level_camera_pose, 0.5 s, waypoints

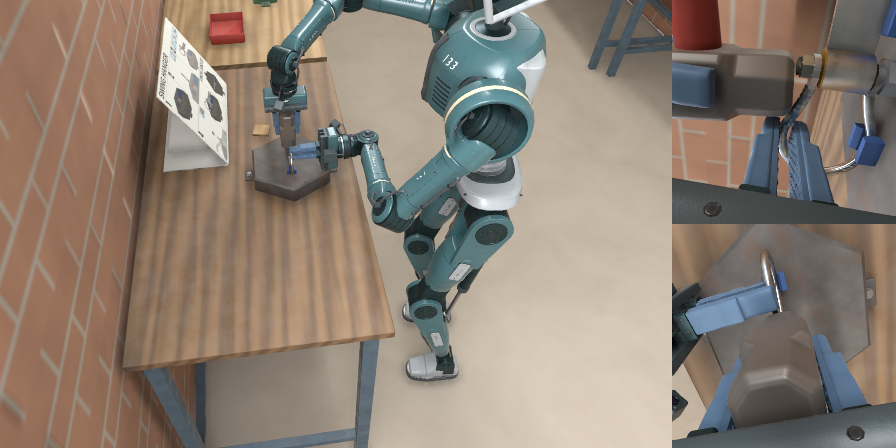R -133 964 1209, -1 100 -1, -99 -1 -14, 43. L -118 1019 1174, -98 -1 -20, 0 100 -9, 9. Base. Camera 1138, 0 75 67, 100 0 0
R467741552499600499401499486043 L471755543402499480500600491009 B500500500

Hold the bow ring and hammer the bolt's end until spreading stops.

R466699553502599489401500486033 L470755543402499480501600490000
